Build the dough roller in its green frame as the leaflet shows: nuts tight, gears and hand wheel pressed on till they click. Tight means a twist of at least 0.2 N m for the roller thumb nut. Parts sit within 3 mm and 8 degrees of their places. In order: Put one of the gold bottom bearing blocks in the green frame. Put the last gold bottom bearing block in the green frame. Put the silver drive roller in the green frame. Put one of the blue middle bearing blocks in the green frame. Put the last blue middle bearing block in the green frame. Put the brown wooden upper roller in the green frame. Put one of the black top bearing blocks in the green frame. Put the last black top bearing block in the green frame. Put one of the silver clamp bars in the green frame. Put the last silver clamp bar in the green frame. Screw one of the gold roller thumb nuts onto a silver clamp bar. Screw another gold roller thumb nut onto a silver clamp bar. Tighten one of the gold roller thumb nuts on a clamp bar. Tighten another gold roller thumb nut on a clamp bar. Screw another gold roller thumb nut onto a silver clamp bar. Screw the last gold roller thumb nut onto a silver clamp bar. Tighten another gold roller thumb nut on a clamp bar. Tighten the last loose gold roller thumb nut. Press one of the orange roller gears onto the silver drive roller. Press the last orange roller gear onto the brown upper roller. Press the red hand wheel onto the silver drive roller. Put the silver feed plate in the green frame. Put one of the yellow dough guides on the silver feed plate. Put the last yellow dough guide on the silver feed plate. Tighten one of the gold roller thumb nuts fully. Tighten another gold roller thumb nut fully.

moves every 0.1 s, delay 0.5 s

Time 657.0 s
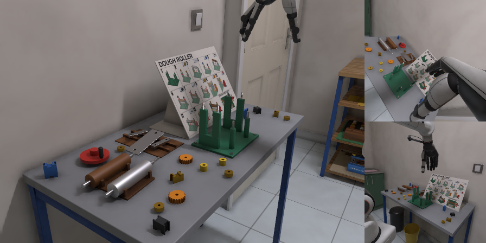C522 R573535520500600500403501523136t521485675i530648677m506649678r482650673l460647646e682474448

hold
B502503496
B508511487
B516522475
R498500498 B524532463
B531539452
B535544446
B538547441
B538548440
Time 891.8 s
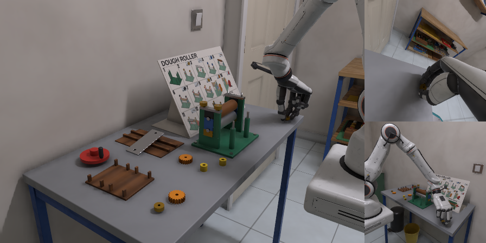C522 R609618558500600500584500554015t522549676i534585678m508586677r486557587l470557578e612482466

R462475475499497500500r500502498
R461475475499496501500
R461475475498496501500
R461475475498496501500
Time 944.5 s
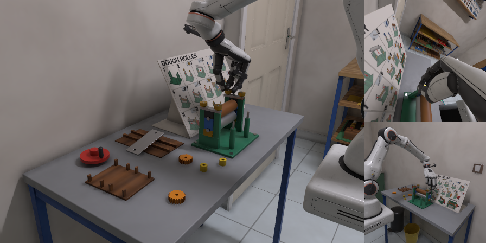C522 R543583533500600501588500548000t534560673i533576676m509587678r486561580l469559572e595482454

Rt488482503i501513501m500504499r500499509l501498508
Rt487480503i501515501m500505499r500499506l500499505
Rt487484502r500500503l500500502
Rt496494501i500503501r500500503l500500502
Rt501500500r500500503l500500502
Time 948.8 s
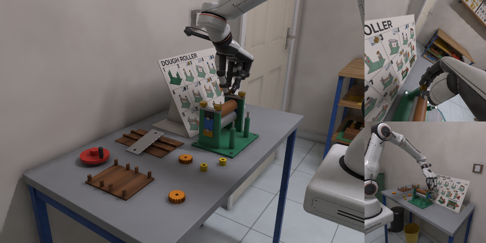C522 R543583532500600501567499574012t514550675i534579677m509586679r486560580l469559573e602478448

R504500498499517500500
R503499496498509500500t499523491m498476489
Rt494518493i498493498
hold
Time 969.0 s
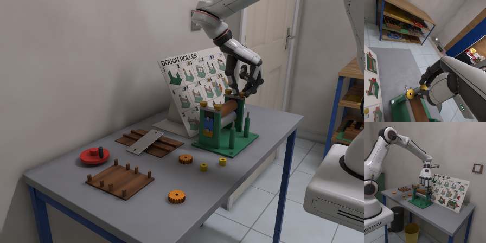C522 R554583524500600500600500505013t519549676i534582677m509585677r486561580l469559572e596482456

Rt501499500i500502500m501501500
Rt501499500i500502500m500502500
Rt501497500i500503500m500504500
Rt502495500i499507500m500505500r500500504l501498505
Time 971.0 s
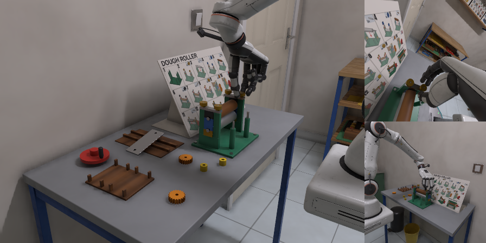C522 R554583524501600499561500579028t521542676i534591678m509591678r486557594l470556585e613474440

Rt500499500i499500500m499500500
R501499500500502501500t501510497i498496498m499496498r500500498l500500498
R501499500500508500500t502522493i498491496m499491495r500500496l500500496
R500499500500517500500t503529490i498486495m500486494r500500496l501500496
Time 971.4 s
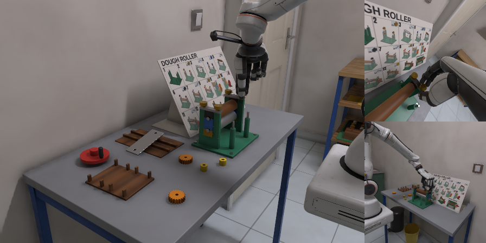C522 R554583523501600500517500599020t521545676i534586678m509587678r486557594l470556585e625473432

R500499500500527500500r500500496l501501496
R500499501500536500500t503527490i497486495r500500496l501501496
R500499501499541500500r500500496
R501499501499543499500t508527490i497488496m499487494r500501496l500501497
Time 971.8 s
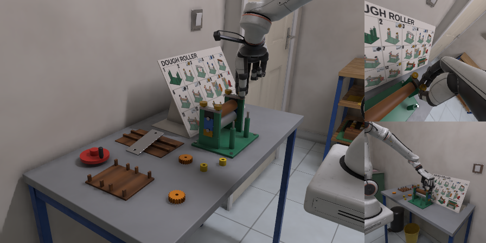C522 R555583523500600500520500598016t522547676i533585678m508585677r486557592l470556583e625473432

R502499500499539499500t511526491m499486494r499501496l500501497
R502499499499532499500
R502499499499521500500t514526490m499485493r499501497l500501497
R502500499499510500500
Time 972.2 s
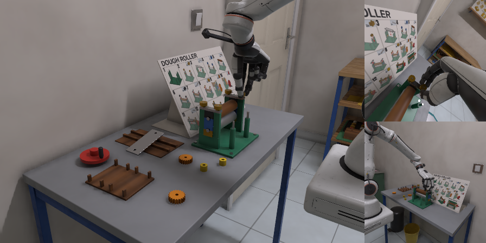C522 R554583524499600501564500576013t515550675i534582677m509585677r486557586l470557578e613474440

Rt516527491r500502498l500501498
hold
hold
R502499499499510500500t516527490r500502499
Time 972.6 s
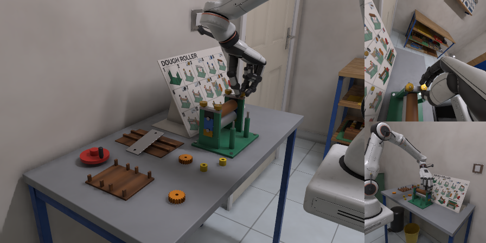C522 R554583524500600501592499539013t514550675i534581677m509586678r486558582l469558574e602478449

R503499499499519500500
R503499499499522500500
R503499498500521500500
R502499498500514500500
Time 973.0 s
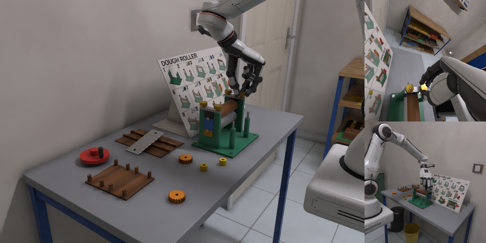C522 R554583524500600501593499537013t515549675i534581677m509586677r486559580l469559573e601479450

Rt516528490
hold
hold
R502499499499502500500t508514496i498494498m499492497
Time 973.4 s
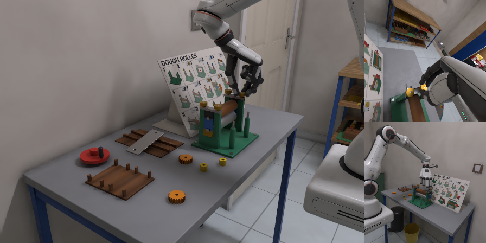C522 R554583524501600501600499510013t517549675i534581677m509586677r486561580l469559572e597481455

R502499499499503500500t499500500i500499500m500499500
Rt499499500i500501500m500501500
Rt500499500i500502500m500502500
Rt501499500i500502500m500502500
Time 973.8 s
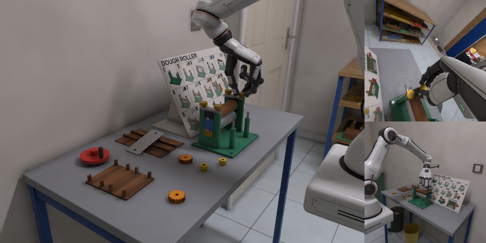C522 R554583524501600501600499506013t518549675i534582677m509586677r486561580l469559572e596482456

Rt501498500i500502500m500503500
R501500499t503495500i499507500m500504500r500499502l500500503
Rt504495500i499508500r500497509l500499505
Ri499506500r500499507l502496506
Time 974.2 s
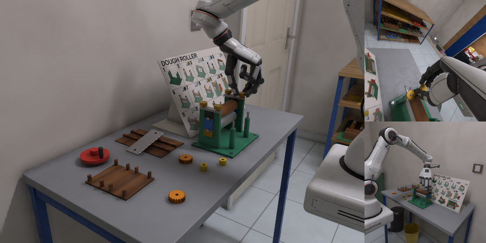C522 R554582524501600500600499503018t516546676i535584678m509587678r486561580l469559572e596482456

R501499500500494501500t502500501i500500501m500499500r500499503l501498507
R501499500500484501500m500499500r500500503l500500504
R501499499500472500500l500501504
R501499499501463500500
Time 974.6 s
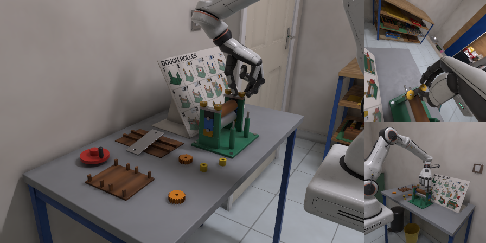C522 R554583524501600500600499503028t519542676i534591678m509591678r486559583l469559575e596482456

R501498499501458500500r500500503
R501498499501456500500l501499501
R501498499501455500500r500500503
R502498498501456501500r500499502l500499501
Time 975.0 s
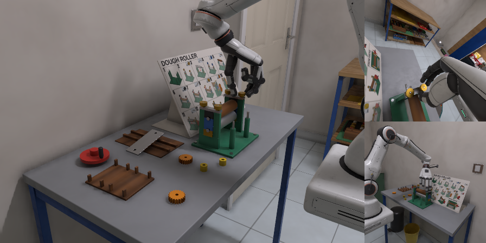C522 R554583524500600499597500526028t521542677i534591679m509591678r486558589l469557582e599480452

R502498498501460501500t501506500i500493500m500495500
R502498499501467501500
R501498500501478501500t500506500i500493499m500495500
Rt500501500i500497499m500499500
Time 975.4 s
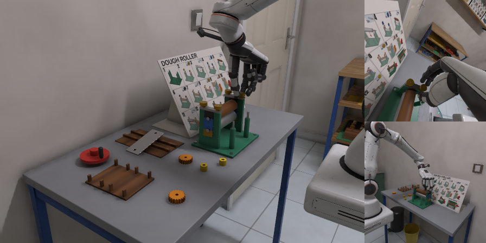C522 R554583524501600499561500579028t521542677i534591679m509591678r486558592l470556584e613474440

R500499500501500501500t500511497i499492498m500495498r500500498l501500499
Rt502523492i498486495m500490495r500500496l501501496
R500499500500507500500t503529489i497485495m499487494r500500496
R500499500500517500500t503530488i497485494m499486493r500500496l501501496
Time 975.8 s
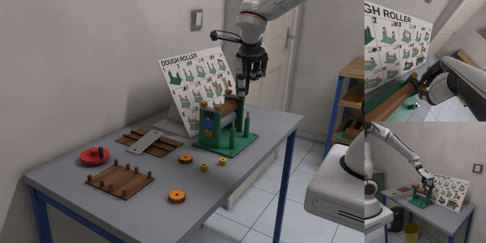C522 R555583524501600499517500599019t522546677i534586679m509586678r486557594l469555585e626473432

R500499501500527500500r499500496l501501497
R500499501500536500500m500488494r499500496l501501497
R501499501499541500500r500501496l500501497
R501499501499542500500t509528490r500501496l500501497
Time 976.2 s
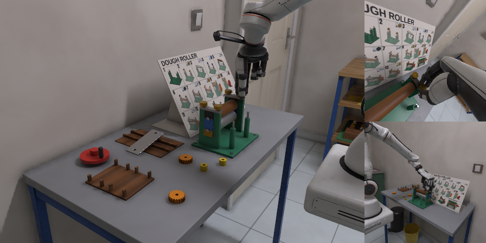C522 R555583523500600500520500598015t522548676i534583678m509585677r486557590l470556581e625473432

R502499501499539499500t512527490i496488496m499485494r500501496l500501497
R503499500499532499500t516527490r500501496l500501497
R503499499499523500500
Rt519528490m499483492r499502498l500501498
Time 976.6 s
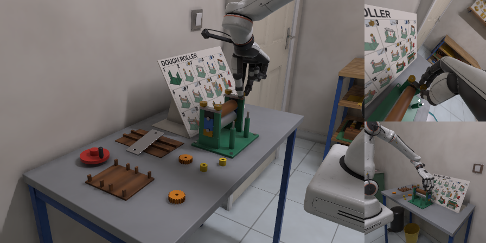C522 R554583524500600501564500577012t515550675i535581677m509586677r486558585l470557577e613474440

hold
Rt522528490m499482492r499502499
hold
R503499497499507500500t524529490
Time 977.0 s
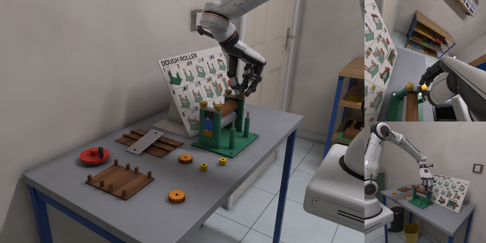C522 R554583525500600501592499540011t511550675i534579677m509588678r486559581l469559573e602478449

R504499498499516500500
R504499498499523500500t525529489m498481492
R504499496498525500500t509528489
R501499494498519501500t490518493i498490496m499485494
R498500496499509500500t488510496
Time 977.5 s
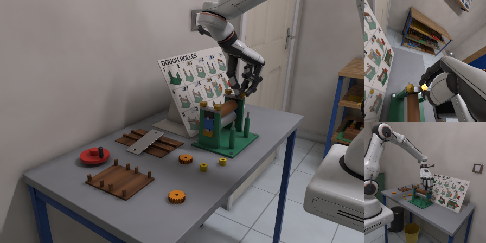C522 R554583525500600501592499538012t511550675i534579677m509587678r485561579l469560572e601479450

Rt488507498i498487495
Ri498485494m500489495
Rt488507497i498485494
Rt489504499i498487495m500490496r500500501l501499501
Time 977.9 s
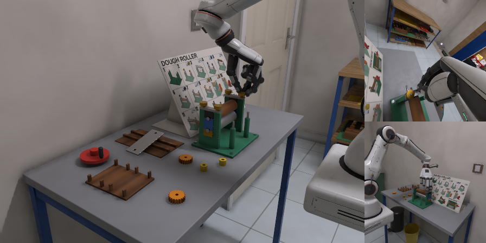C522 R555582525500600500600500509000t537570668i532579677m508581676r485561579l469560572e597482455

R498501497500502501500t487491504i499496498m500498499r500497504l502497503
Rt488475508i500506500m500507501r500498507l501498506
Rt487470508i501510500m500510501r500498512l501498507
Rt487470508m500510501r500499509
Rt485473506r500499506l500499502
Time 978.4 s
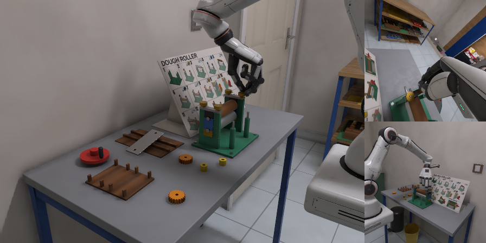C522 R555582525501600500600499504000t538571669i533582678m509581676r485561579l469560572e596482456

Rt488486502m500501501l500500502
Rt496498500m500499500l500500502
R501499500499498500500t501505499i500499500m500498500r500500501l501500502
R501499500499489500500t503507499l501500502
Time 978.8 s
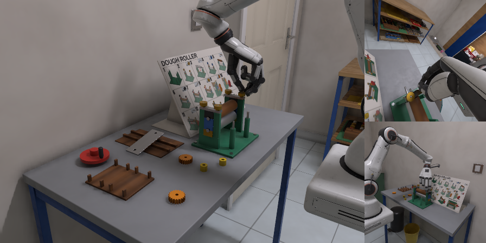C522 R555582525500600501600500503005t535561672i533587678m509588677r486558587l470557578e596482456

R501499499500478500500
R501498498501467500500l500500502
R501498499501460500500
R501499499501456500500
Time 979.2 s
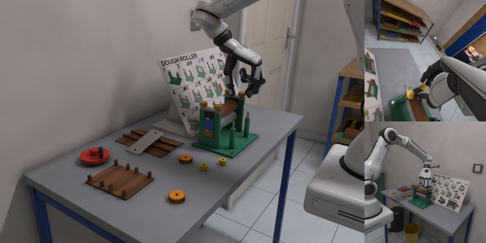C522 R554583524500600500600500503035t519536677i534592678m509592678r486557593l469556582e596482456

R501499499501456501500
R501498499501456501500
R502498499501458500500t500502500i500497500m500497500
R502498498501464500500t500504500i500494500m500495500
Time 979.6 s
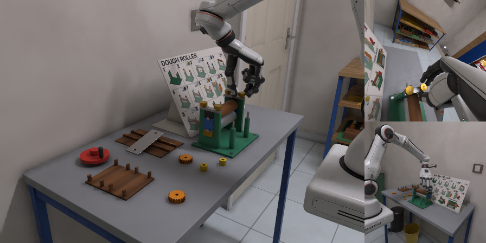C522 R554583524501600500592500540028t521542676i534591678m509591678r486557594l470556584e603478448

R502498499501472501500t500504500m500495500
R501498500501485501500t500504500i500494500m500495500
R501499500500496501500t500504500i500499500m500495500
R501499500500502501500t500501499i500498499m500499499
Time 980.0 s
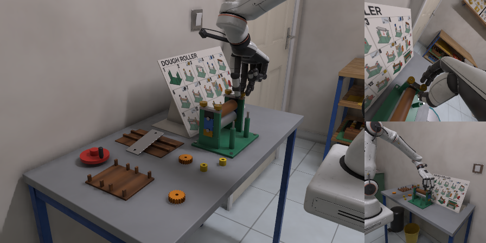C522 R554583524501600499547500588028t521542676i534591678m509591678r486557594l469556585e619473436

R501500500500504501500t501511496i498493497m500495497r500500498l501500498
R500500500500512500500t502523493i498487496m500490495r500500496l501500496
R500499500500522500500t503530489i497484494m499486493r500500496
R500499500500532500500i497485495r500500496l501501496
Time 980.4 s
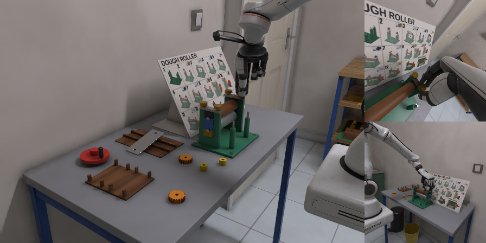C522 R555583523501600500515500599019t521545677i534586679m509586678r486557594l469556585e626473431

R500499501500538500500t505529490m499485494r500500496l501501496
R500499501499542499500t507528490i497485495r500501496
R501499501499541499500i497487495r500501496l500501497
R502500500499535499500t511527490m500485493r500501496l500501497
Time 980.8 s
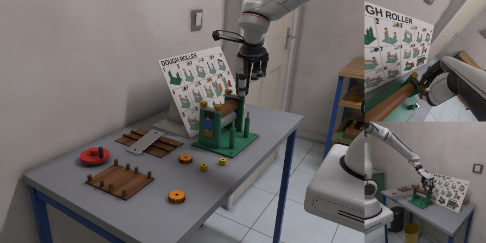C522 R555583523500600500528500596016t520547676i534584678m509585678r486557591l470556582e622473434

R502500499499527500500
R503500498499516500500t517527491m499482492r500501496l500501497
Rt519527490i497490496
Rt521528490m498481491r499502498l500501498
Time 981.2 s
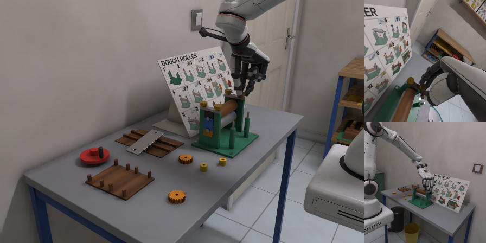C522 R554583524500600501576500565012t515550675i534581677m508585678r486557586l470557577e607476445

R501500499
R500500502500502500500i496484494m499490495r499502499
R500500503500509500500
R500500503500518500500
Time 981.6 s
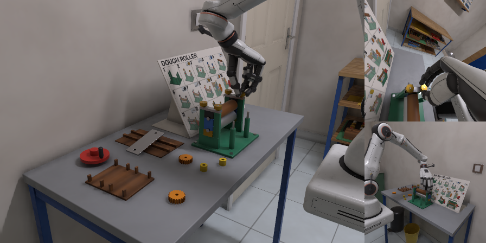C522 R554582524500600501593500538012t511550675i534580677m510586678r486558582l469559574e602478449

R501500503499522500500t518528490i495482494r500501499
R501500503499521500500
R501500502500513500500
R501500502t522528490i496482493
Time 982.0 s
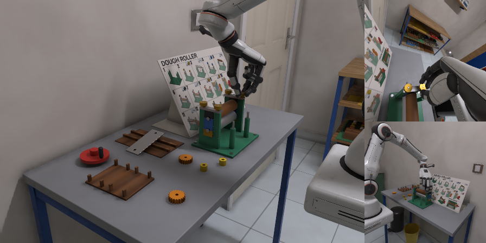C522 R555583523500600500594499535010t516550675i535584678m508580676r486560580l469559573e601479450

hold
hold
R502500501500502501500t508522492i496487495m500492496
Rt502508498i498496499m500497499
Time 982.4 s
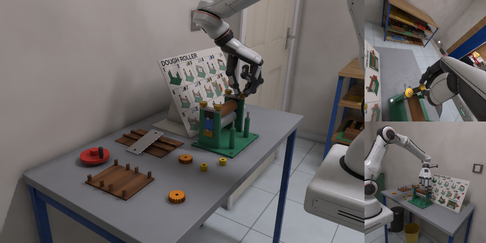C522 R554582524501600500600499506011t513550675i534584678m508581676r486561580l469559572e596482455

R502500501500502500500t500499500i500501500m500501500
Rt501499500i500501500m500501500
Rt501499500i500502500m500502500
Rt501499500i500502500m500502500
